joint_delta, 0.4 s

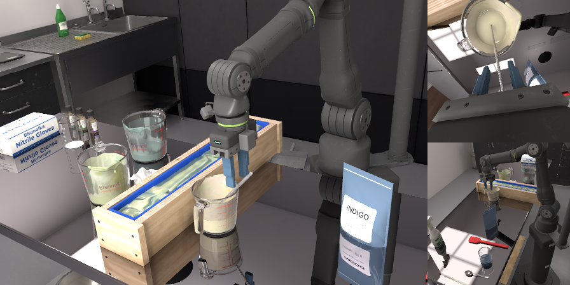R joints -37 22 85 2 73 -96, 421 307 152, -2 2 -100, -74 -67 0, 40. Camera 602 1174 656, -14 -89 -43, -98 19 -7

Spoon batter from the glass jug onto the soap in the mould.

R495509517500474505500
